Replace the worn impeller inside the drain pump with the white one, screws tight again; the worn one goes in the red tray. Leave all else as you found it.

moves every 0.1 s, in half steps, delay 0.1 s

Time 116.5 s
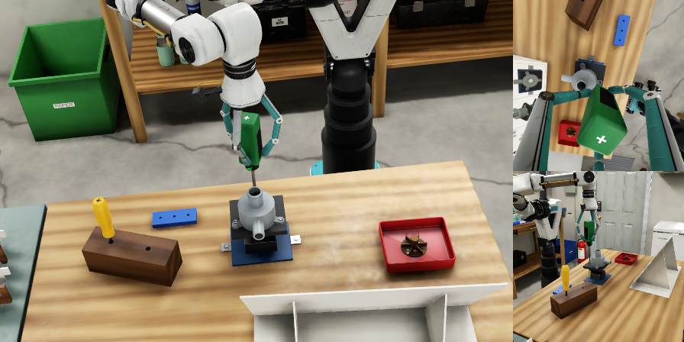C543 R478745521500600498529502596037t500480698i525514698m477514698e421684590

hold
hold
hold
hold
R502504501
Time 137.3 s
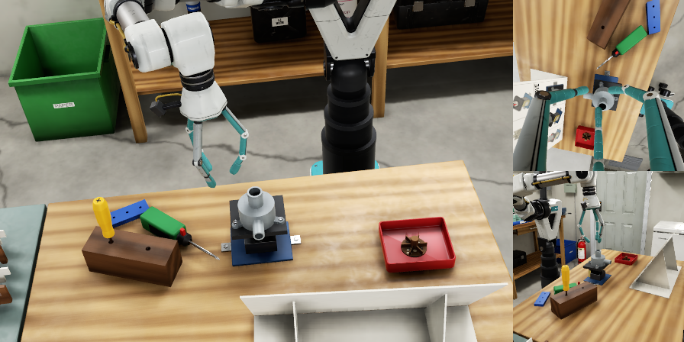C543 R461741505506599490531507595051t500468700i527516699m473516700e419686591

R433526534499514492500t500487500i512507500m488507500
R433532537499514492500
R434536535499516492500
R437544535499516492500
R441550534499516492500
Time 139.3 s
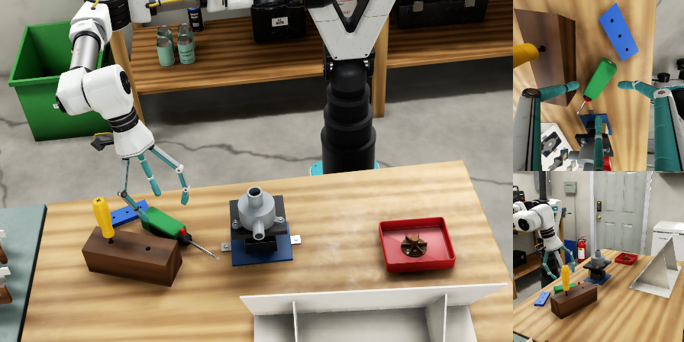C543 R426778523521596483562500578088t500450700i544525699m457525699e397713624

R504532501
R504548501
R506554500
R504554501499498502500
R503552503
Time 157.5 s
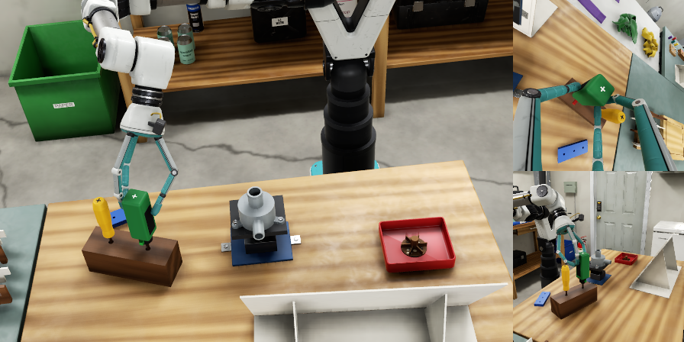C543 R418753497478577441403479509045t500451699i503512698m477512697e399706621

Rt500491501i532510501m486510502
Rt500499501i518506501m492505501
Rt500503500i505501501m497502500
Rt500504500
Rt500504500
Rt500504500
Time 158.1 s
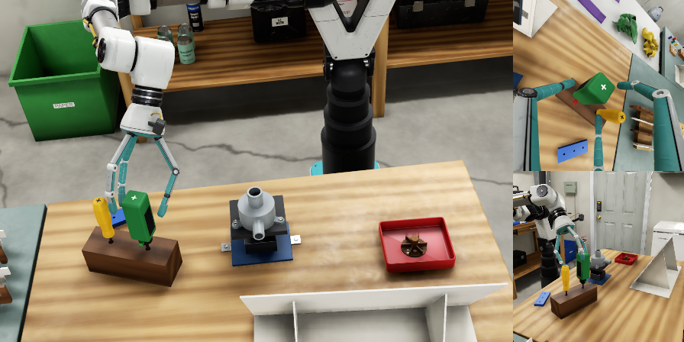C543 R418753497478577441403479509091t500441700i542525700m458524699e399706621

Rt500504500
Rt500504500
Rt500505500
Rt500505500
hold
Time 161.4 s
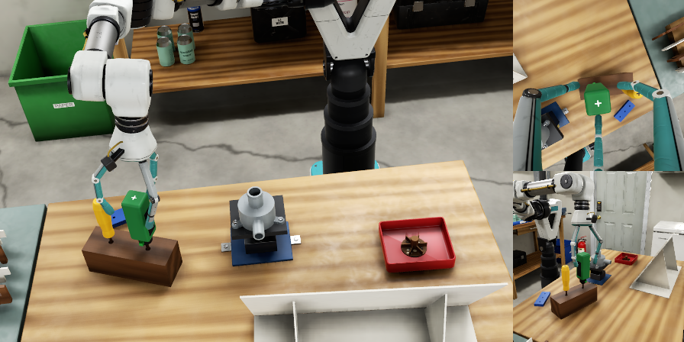C543 R421753495486599492442498582084t500451700i542525700m458524699e419691589

R500502500502548489500
R500502500502548489500
R500504500501548487500
R503502500501546487500
R502502501502546489500
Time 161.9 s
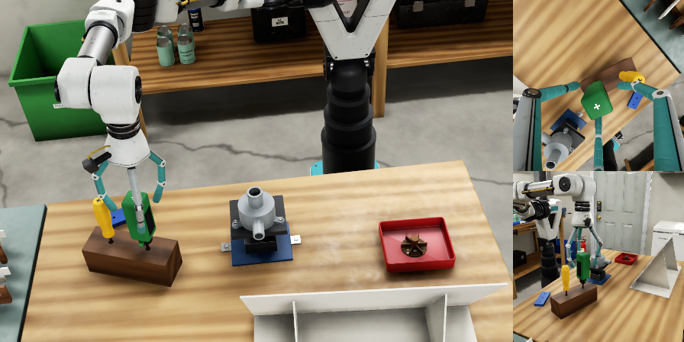C543 R421754494493600497473501596084t500451700i542525700m458524699e421691586

R502504501502548489500
R502508501501548490500
R502514501501548493500
R500522503500548497500
R503524503500548500500
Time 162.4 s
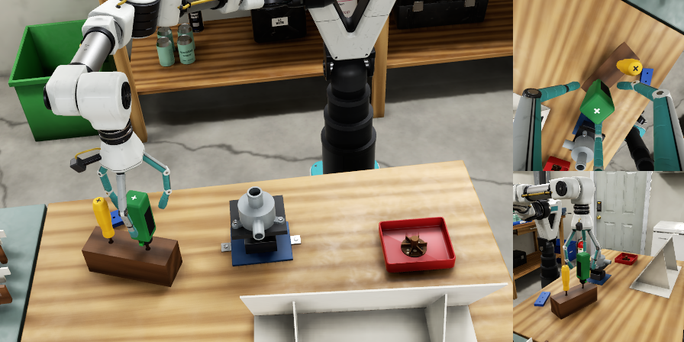C543 R422756494500600500507500600084t500451700i542525700m458524699e422693584

R503526503500546500500
R503526503500536500500
R503528503500526500500
R503532503
R502532504
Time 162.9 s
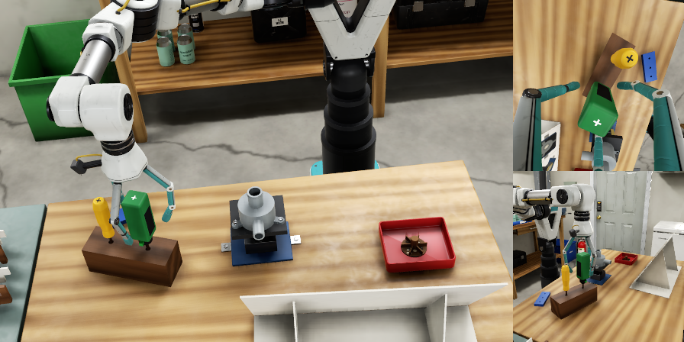C543 R422762494500600500534500594084t500451700i542525700m458524699e421696584

R502522504
hold
R503502503
hold
hold
R503500503500494500500t500505500i495497500m505497500
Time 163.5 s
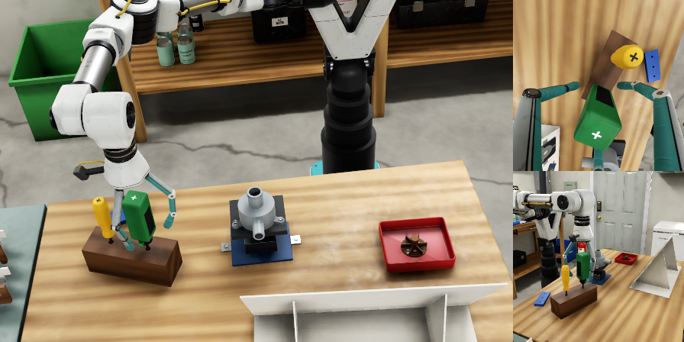C543 R422766494500600500535500594084t500451700i542525700m458524699e420698584

R500502503500488500500t500511500i491494500m510495500
R500502503500488500500t500512500i490494500m510494500
Rt500512500i490494500m510494500
Rt500513500i489494500m510494500
Rt500513500i489494500m510494500
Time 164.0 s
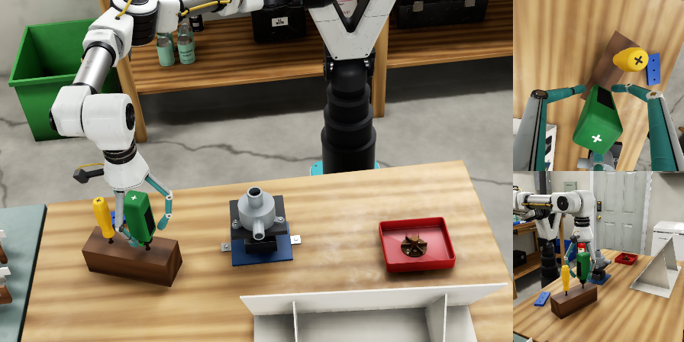C543 R421767494500600500530500595055t500467700i529517700m470517700e420698584

Rt500502500i495497500m505497500
Rt500507497i488493496m512494496
Rt500521491i470483488m530484488
Rt500535485i454474477m546474477
R503496503t500535486i452474476m548474476
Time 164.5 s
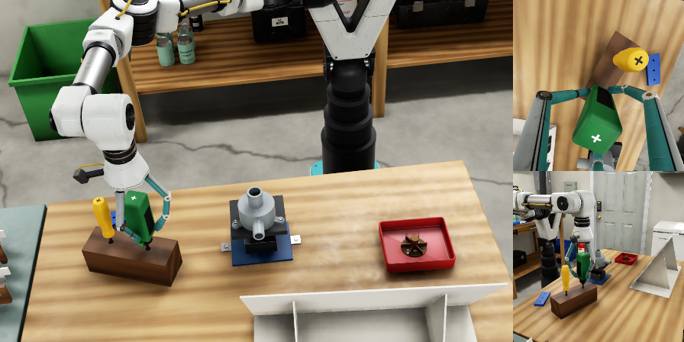C543 R421767494500600500530500595040t500477698i524513699m475513699e420698584

Rt500532487i452474475
Rt500531488
hold
Rm548474476
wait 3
Ri451475476
hold
hold
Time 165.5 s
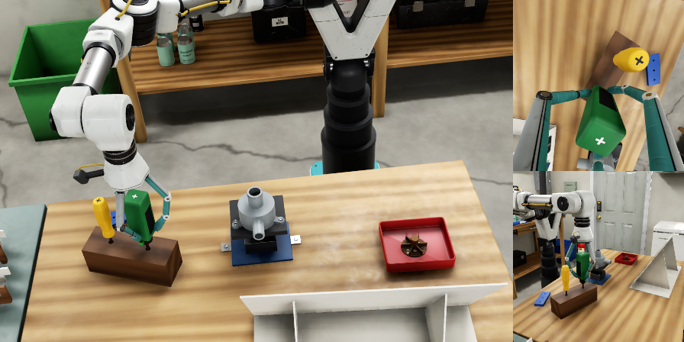C543 R421767494500600500530500595038t500479697i524513699m476513699e420698584

Ri451475475m549475475
hold
R503492503
R503476503t500530489e507492498
R503456503e511482496
R503436503
R503422503i451476475m550476475
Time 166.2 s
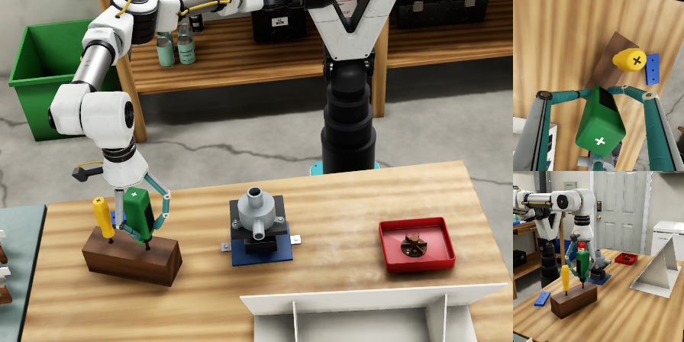C543 R421765494500600500530500595038t500479697i523513699m475513699e421697584

R505418504
R505416504
R517410507
R536408510
R572422515
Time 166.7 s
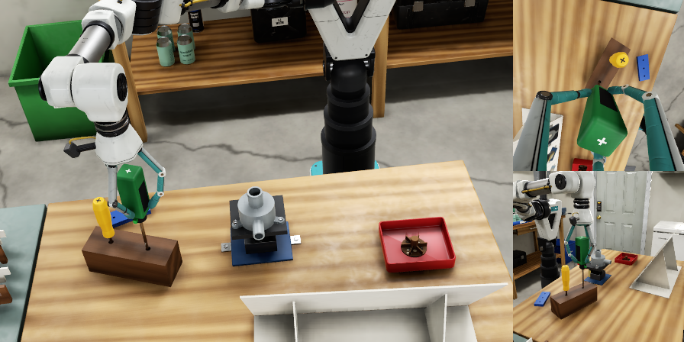C543 R422749494500600500530500595038t500479697i524513699m476513699e424690583

R600442519
R623462523t500529490i450477475m550477475
R631472524e514478499
R634478527
R631480527
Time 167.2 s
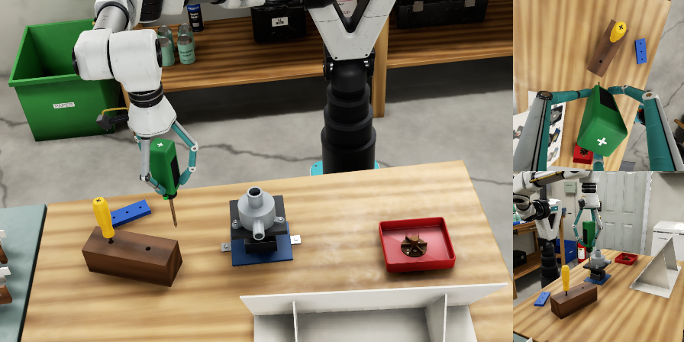C543 R441737497499600500530500596038t500479697i523514699m476514699e427684584

R622486525
R609494521
R573510517t500528490i449477474m551477474
R542522510
R514520505
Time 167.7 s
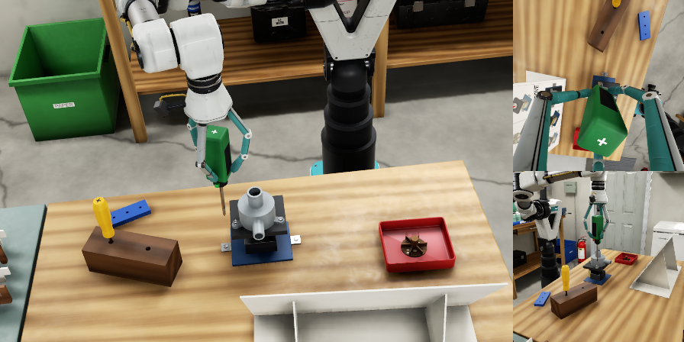C543 R465736501499600500530500596038t500479697i523514699m475514699e431681582

hold
hold
hold
Rt500527491m552477474
hold
R503500508
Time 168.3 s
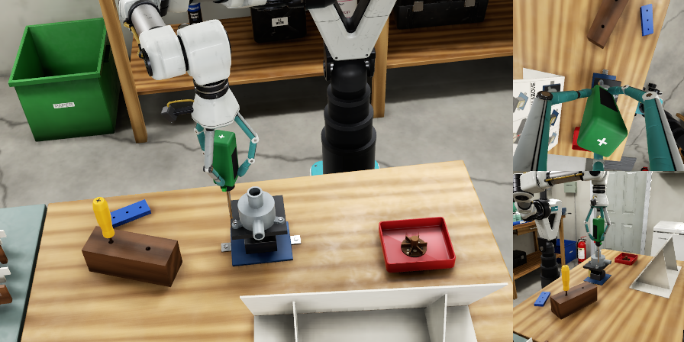C543 R466739501500600500530500595038t500479697i523514699m476514699e430682582

R505506515503500497500
R505512518
R504514514503500497500i448476473m553478473
R503514508
R503514505
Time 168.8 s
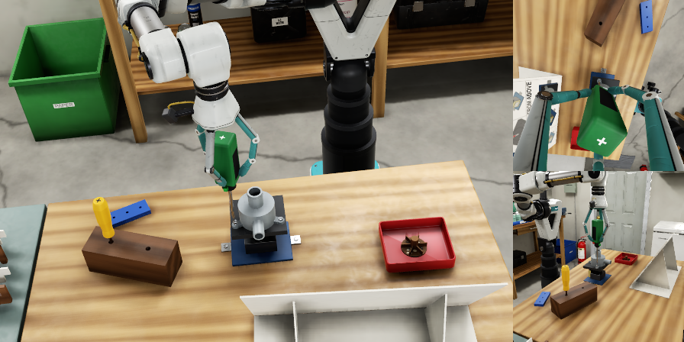C543 R467741503501600501530498595038t500479697i523514699m476514699e429683583

R505512504
hold
Rt500526491
hold
hold
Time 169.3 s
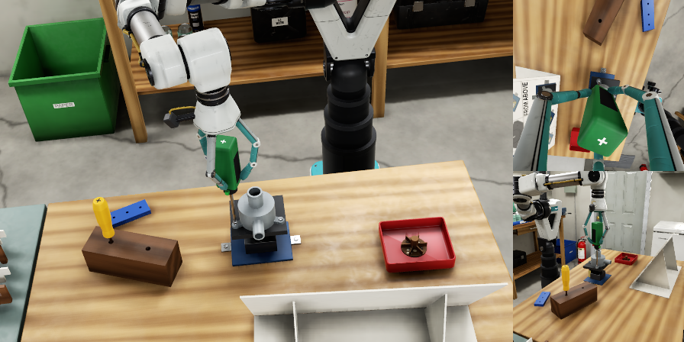C543 R467744504502600501530498595038t500479697i524514699m476514699e428684583

R502504504
R502510504
Rt500525492i447477472
R502510501
R500510500i448478473m552478474
Ri449479474m552479474
R500510503
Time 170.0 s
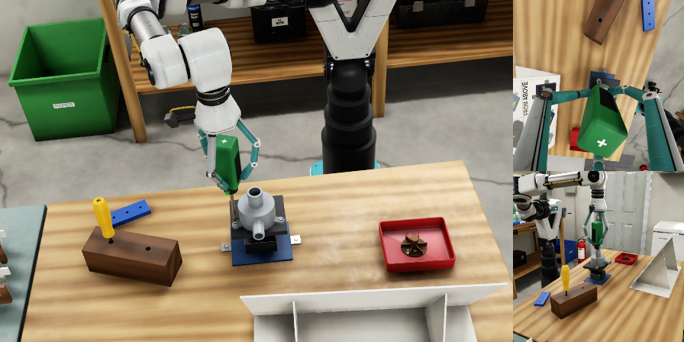C543 R467744504502600501530498596038t500479697i523514699m476514699e428685583

R500512503
hold
hold
Rt500524493i448478474
hold
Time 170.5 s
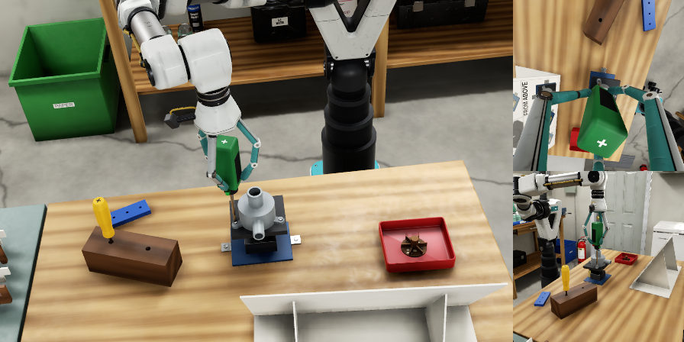C543 R467744504502600501530498596038t500479697i523514699m476514699e428685583

hold
R500512503
hold
hold
hold
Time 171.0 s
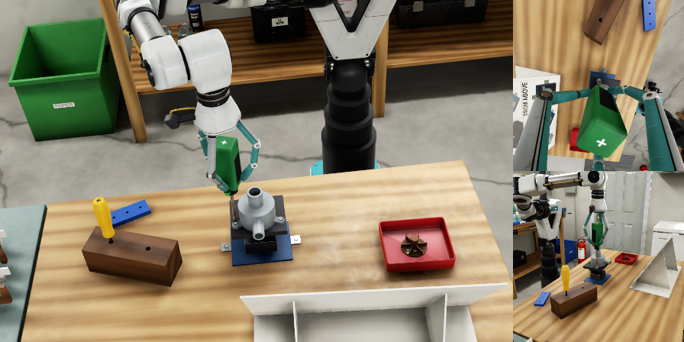C543 R467744504502600501530499596038t500479697i523514699m476514699e428685583

hold
hold
Rt500523493i448479474m553479474
R500512503
hold
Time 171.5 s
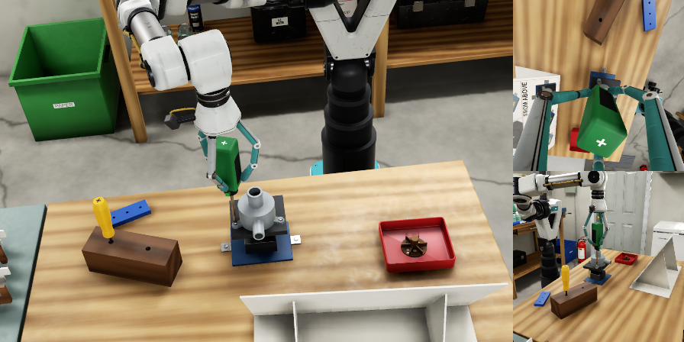C543 R467745504502600501530498596038t500479697i523514699m476514699e428685583

hold
hold
hold
R500508503
R500506503
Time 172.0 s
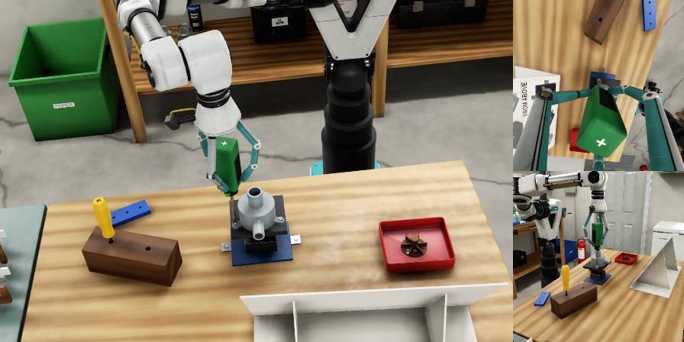C543 R467745504502600501530498596038t500479697i523514699m476514699e428685582

Re499500502
Rt500522494i448480474m553480474
hold
hold
hold
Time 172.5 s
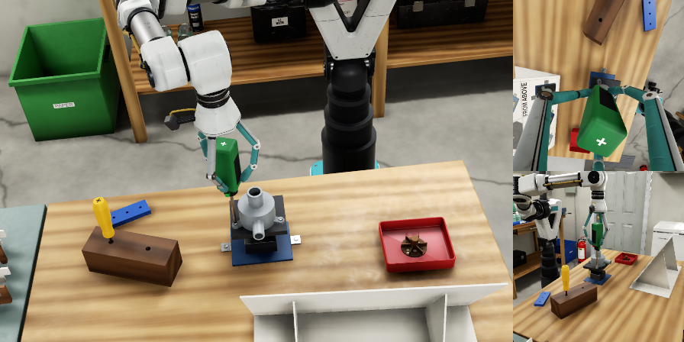C543 R467745504502600501530498596038t500479697i523514699m476514699e428685583

hold
hold
R502502504
R502500504
Rt500521493i447480473
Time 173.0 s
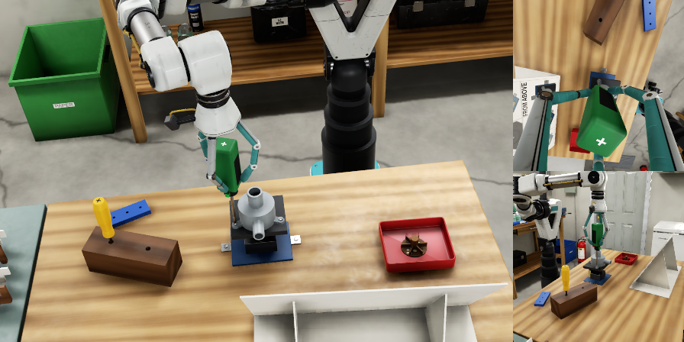C543 R467745504502600501530498596038t500479698i523514699m476514699e428684583

hold
hold
hold
R500504503
R500508503
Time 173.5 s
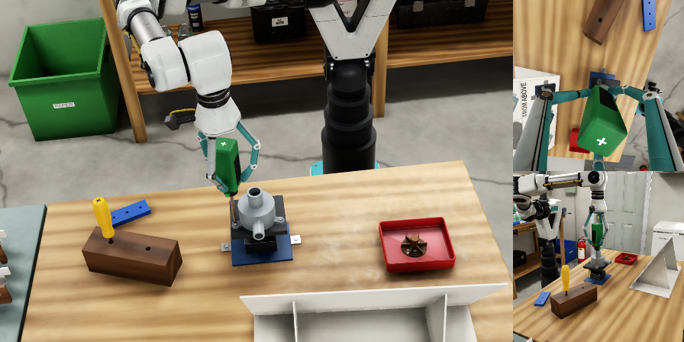C543 R467745504502600501530498596038t500479697i523514699m476514699e428684583

hold
Rt500520494i447481473m553481473
R502502501
R502498501
hold
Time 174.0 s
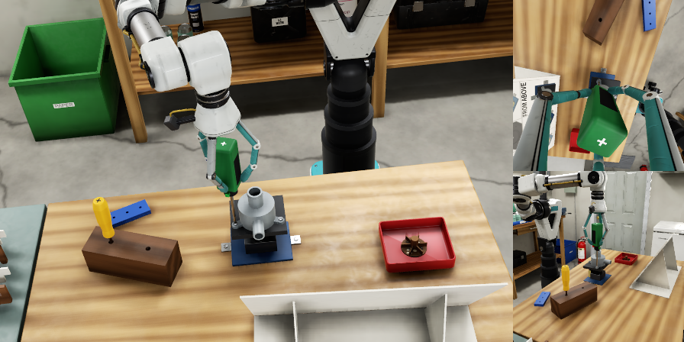C543 R467745504502600501530498596038t500479697i523514699m476514698e427685583

hold
hold
hold
R503504503
R503506503
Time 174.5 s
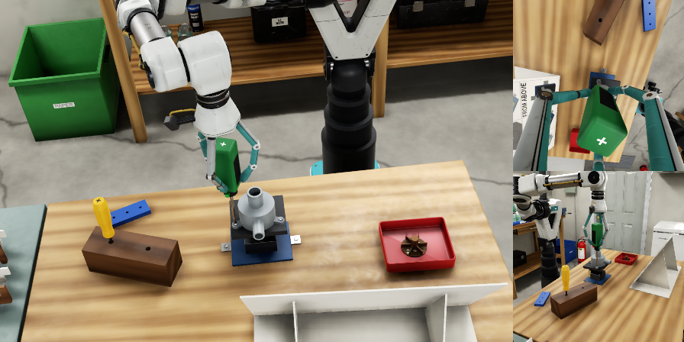C543 R467745504502600501530498596038t500479697i523514699m476514698e428685583

R502504504
R502498504
hold
Rt500519495i447482473
hold
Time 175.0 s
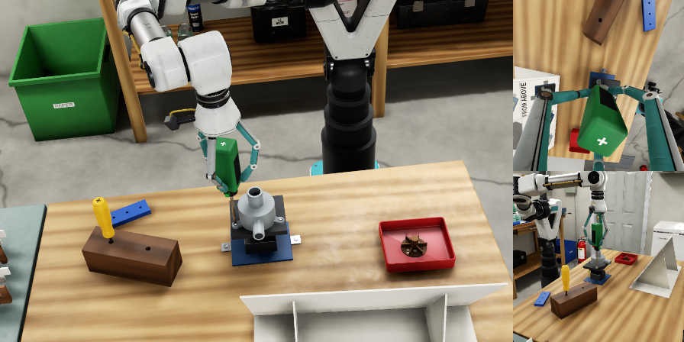C543 R467745504502600501530498596038t500479697i523514699m476514698e427685583

hold
hold
R503502503
R503508503
R503504503
R502498501
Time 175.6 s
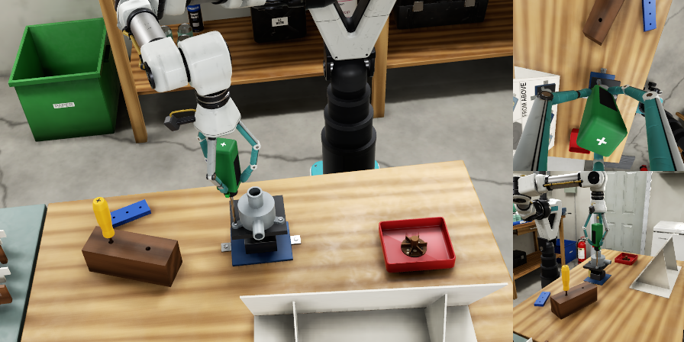C543 R467746504502600501529499596038t500479698i524514699m476514698e427685583

R502498501
hold
hold
Rt500518495i445484473m553479472
hold
